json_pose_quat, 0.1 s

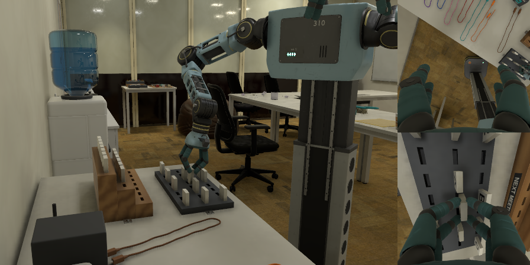R 314 -317 89, 19 -12 -97, 83 -51 23, 7, tips 19 -12 130, 19 11 130, -19 11 130, -19 -12 130. L 503 233 562, 0 0 -100, 0 -100 0, 112, tips 19 66 131, 19 -66 131, -19 -66 131, -19 66 131. Base. Camera 1219 461 468, -76 -62 -20, -64 77 1
{"right": {"position": [0.314, -0.317, 0.089], "rotation": [0.100, 0.867, 0.486, 0.055], "gripper": 0.007, "thumb": [0.019, -0.012, 0.130], "index": [0.019, 0.011, 0.130], "middle": [-0.019, 0.011, 0.130], "ring": [-0.019, -0.012, 0.130]}, "left": {"position": [0.503, 0.233, 0.562], "rotation": [0.000, -1.000, 0.000, 0.001], "gripper": 0.112, "thumb": [0.019, 0.066, 0.131], "index": [0.019, -0.066, 0.131], "middle": [-0.019, -0.066, 0.131], "ring": [-0.019, 0.066, 0.131]}, "base": [0.000, 0.000, 0.000]}

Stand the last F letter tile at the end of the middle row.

{"right": {"position": [0.342, -0.324, 0.130], "rotation": [0.098, 0.867, 0.486, 0.055], "gripper": 0.000, "thumb": [0.019, 0.000, 0.124], "index": [0.019, -0.008, 0.121], "middle": [-0.019, -0.009, 0.120], "ring": [-0.019, 0.008, 0.121]}}
